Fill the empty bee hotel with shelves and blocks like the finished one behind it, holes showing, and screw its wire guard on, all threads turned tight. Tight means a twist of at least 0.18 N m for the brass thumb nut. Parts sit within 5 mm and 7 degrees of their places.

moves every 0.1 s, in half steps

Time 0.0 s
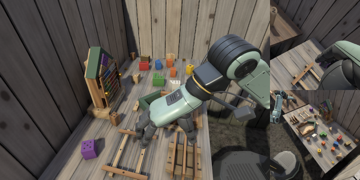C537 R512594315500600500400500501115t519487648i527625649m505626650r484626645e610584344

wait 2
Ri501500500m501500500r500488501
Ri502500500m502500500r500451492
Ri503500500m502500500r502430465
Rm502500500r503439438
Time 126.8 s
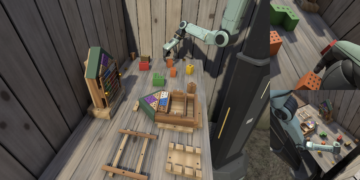C537 R555643536500600500403500476032t520521649i520592650m508553589r487548579e622584472

hold
hold
Rt500502500i500498500
Rt500505500i500495500
hold
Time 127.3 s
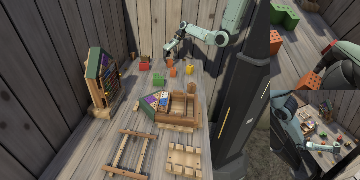C537 R555643536500600500403500476029t520523649i520590650m508553589r487548579e622584472

Rt500504500i500495500
Rt499504500i500495500
Ri500495500
Rt500503500i501495500
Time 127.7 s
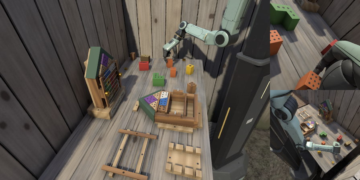C537 R555643536500600500403500476021t519528649i520584650m508553589r487548579e622584472

Rt500499500i500498500
Rt501508498i501491498m500500499r500501499
Rt501518496i502483496m500499496r500500497
Rt503526493i504476493r500500496
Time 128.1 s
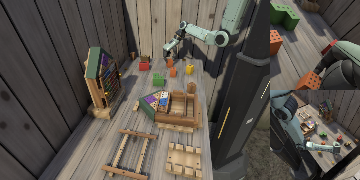C537 R555643536500600500403500476019t519529648i520581650m508552587r487548578e622584472

Rt502525493m500500496
Rt503526493i504476493m500500496r500500497
Rt502525493m500500496r500500497
Rm500500496r500500497
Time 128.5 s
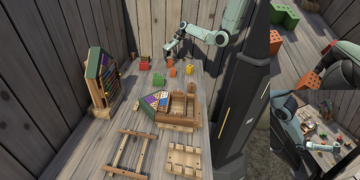C537 R555643536500600500403500476018t519530648i521581650m508552582r487548573e622584472

R500498500m500500496r500501497
R500484500t503525493m500500496r500501497
R498464499
R493438492500496500500m500501497r500501497
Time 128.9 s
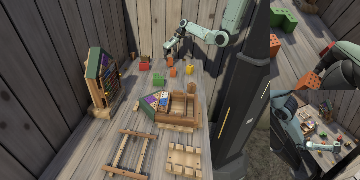C537 R555638536500600500403500476018t519530648i521581650m508552578r487549570e622584472

R483420482500490500500
R465412464500480500500
R450414443500470500500m500501499r500502499
R439430425498462499500
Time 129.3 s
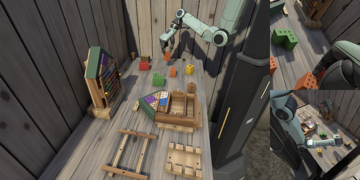C537 R547619526500600501409501459019t519530648i521581650m508554576r487551568e620584474

R433448413498458499500
R433464403497456500500
R437476393497454500500
R444488388497454500500
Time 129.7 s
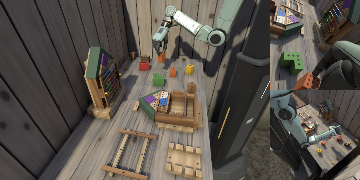C537 R533612504501600501427501431019t519530648i521581650m508554576r487552568e614583476

R452496384497456500500
R465500379497460500500
R476500378497462500500
R490500376496464502500
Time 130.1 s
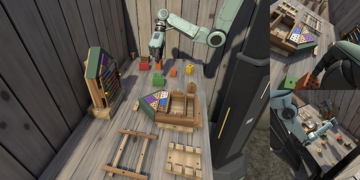C537 R526612478502600501451502413019t519530648i521581650m508554576r487552568e610583474

R505500376498468503500
R519502377499474502500
R532502380497480500500
R546500382497484500500
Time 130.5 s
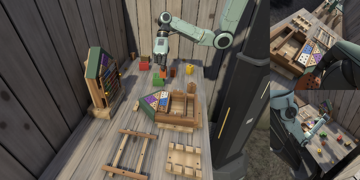C537 R530612455501600502466502406019t519530648i521581650m508554576r487552568e614584468

R556502387497488500500
R566504392497492500500
R574508398497494500500
R579514404t504525493
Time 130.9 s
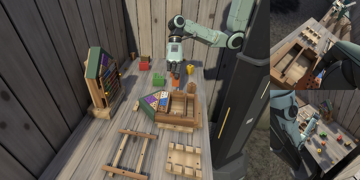C537 R544613431500600502473502404019t519530648i521581650m508554576r487552568e628585466

R581520411497502500500
R572528427
R561534445496502499500
R538536466496502499500
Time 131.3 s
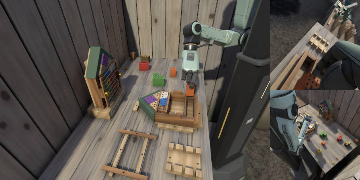C537 R561620414501600501472501404019t520530648i521581650m508554576r487552568e642583471

R518534486
R506520495
hold
R500500500
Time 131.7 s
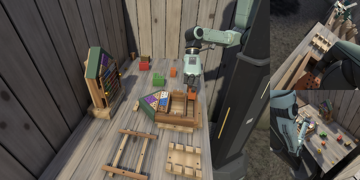C537 R562623413500600500472500404019t521530648i521581650m508554576r487552568e645582473

hold
R500498500
R497490500
R496482502497500500500
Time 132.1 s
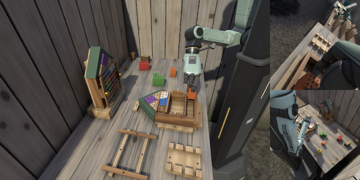C537 R562622413500600500472500404019t521530648i521581650m508554576r487552568e645583472

R496486502
hold
hold
hold
R501500498
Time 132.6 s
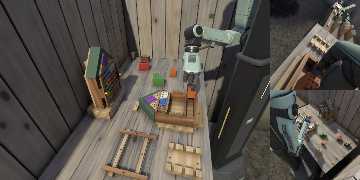C537 R562621413500600499472499404019t521530648i521581650m508554576r487552568e645583472

R501502498
R500504500
R500508500
R500510500
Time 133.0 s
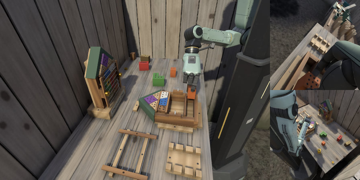C537 R562622413500600499472499404019t521530648i521581650m508554576r487552568e645583472

R497510500
R496508499
R496508499
R500510500
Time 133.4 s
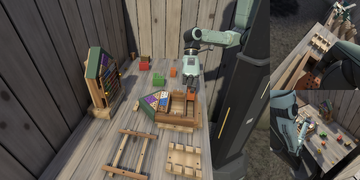C537 R561624413500600499472499404019t521530648i521581650m508554576r487552568e644583472

R502510501
R500510500
R500508500
R500506500
